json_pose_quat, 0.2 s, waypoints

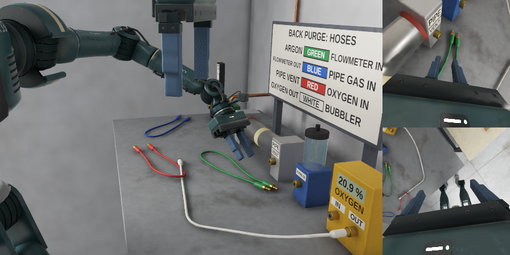R 483 -2 1202, 0 0 -100, 0 -100 0, 110. L 490 476 907, 56 -41 -72, -59 -81 0, 28. Base. Camera 630 -464 1288, -28 91 -31, 95 30 0
{"right": {"position": [0.483, -0.002, 1.202], "rotation": [0.000, -1.000, 0.000, 0.000], "gripper": 0.110}, "left": {"position": [0.490, 0.476, 0.907], "rotation": [0.117, 0.882, -0.287, 0.356], "gripper": 0.028}, "base": [0.000, 0.000, 0.000]}

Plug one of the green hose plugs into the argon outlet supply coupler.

{"right": {"position": [0.483, -0.002, 1.201]}, "left": {"position": [0.496, 0.471, 0.899], "rotation": [0.115, 0.881, -0.277, 0.365]}}
